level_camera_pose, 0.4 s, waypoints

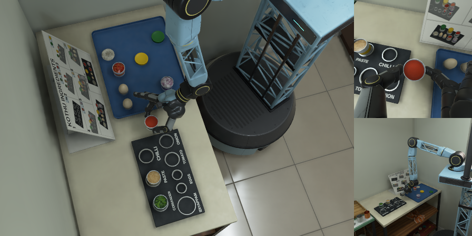R -7 1602 597, -58 76 -29, -45 0 89, 47, tips 0 -33 176, 30 126 155, 0 37 178, -30 126 156. Camera 1702, 5 93 36, 100 -6 0
R498901399442576471455500589047t500500500i500500500m500500500r500500500

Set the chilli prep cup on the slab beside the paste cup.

R494903376447575460439500580032t500507498m500491498r500502498
